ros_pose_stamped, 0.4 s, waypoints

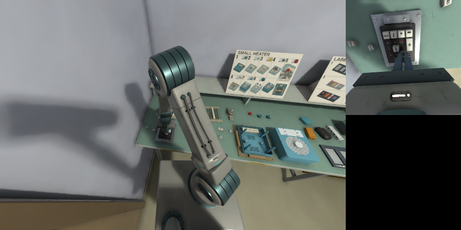R 390 200 54, 0 0 -100, -14 -99 0, 6. Base. Camera -2 151 767, 60 1 -80, 1 -100 0
pose: {position: {x: 0.3901, y: 0.1996, z: 0.0539}, orientation: {x: -0.998, y: 0.068, z: 0.001, w: 0.001}}
gripper: {position: 0.0057}
base: {forward: 0.0000, left: 0.0000, turn_left: 0.000}

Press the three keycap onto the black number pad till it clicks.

pose: {position: {x: 0.3900, y: 0.1997, z: 0.0508}, orientation: {x: -0.998, y: 0.068, z: 0.001, w: 0.001}}
gripper: {position: 0.0001}
base: {forward: 0.0001, left: 0.0000, turn_left: 0.000}
